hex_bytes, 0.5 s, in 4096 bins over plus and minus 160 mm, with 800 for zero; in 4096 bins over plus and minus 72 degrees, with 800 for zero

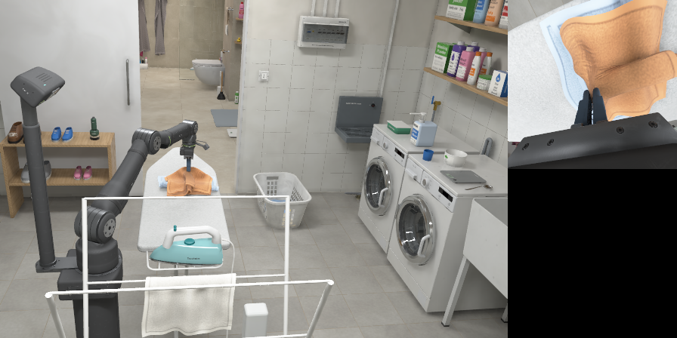R -270 975 2222, 0 100 -1, 9 -1 -100, 5. Camera 1928, 3 39 92, 100 -7 0

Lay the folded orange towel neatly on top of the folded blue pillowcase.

7F57D19BF800800800FFF
